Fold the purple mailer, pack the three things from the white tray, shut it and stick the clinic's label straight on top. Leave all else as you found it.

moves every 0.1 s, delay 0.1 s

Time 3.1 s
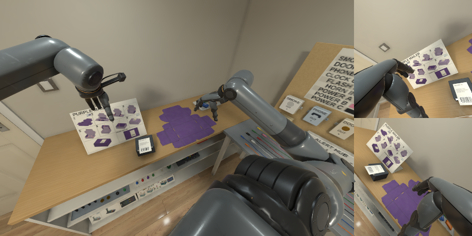C540 R537592368500600500434500575096t517487622i529606623m506607625r482607621e603581286 L427573347500600499567499425096t517513622i529394623m506393625r482393621e401530249 E458540

hold
hold
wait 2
L501500500
L504502500501500496500
L510507501502499491500
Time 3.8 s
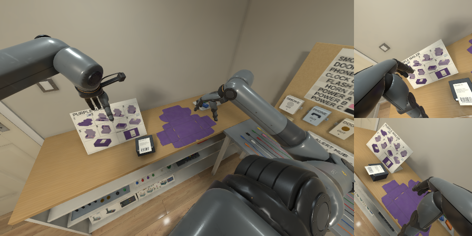C540 R537591368500600500434500575096t517487622i529606623m506607625r482607621e603581286 L427572347501600499567499425096t517513622i529394623m506393625r482393621e402529249 E458540

L516512501503497484500e494510497
R499500500 L524514500505495477500e491513495
L530514500506493470500e488518492
L535511500505490463500e487523490
L537505499504487456500e486529489
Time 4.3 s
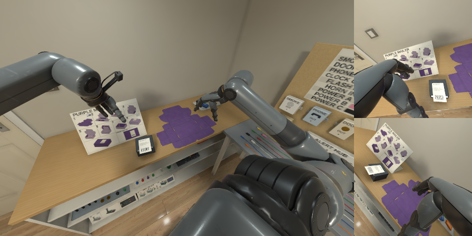C540 R537592368500600500433500575096t517487622i529606623m506607625r482607621e603581286 L439578347534594507568480430096t517513622i529394623m506393625r482393621e398536247 E458540

L536497499503483450500e484533484
L530488500500478444500e485535482
L519479501497474438500e486538479
L503472503493470433500e487541475
L484470504488467429500e489543471
